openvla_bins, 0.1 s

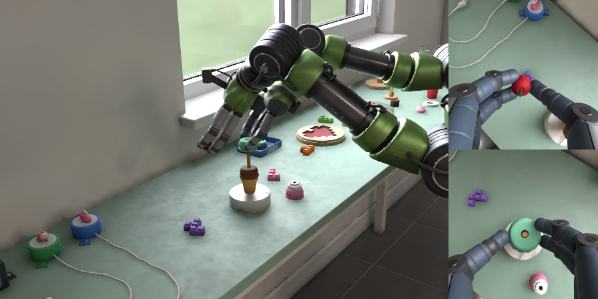R 57 -22 1140, -52 76 39, 2 -44 90, 31, tips 0 -24 145, 12 21 146, -12 25 147. L -31 -15 1007, -53 78 32, 0 -38 92, 10, tips 0 14 144, 12 -13 146, -12 -13 146. Camera 573, -5 -92 -38

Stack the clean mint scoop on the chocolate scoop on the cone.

128 135 131 128 128 128 31 128 128 128 128 128 128 128 128 128 128 128 128 128 128 128 0 128 128 128 128 128 128 128 128 128
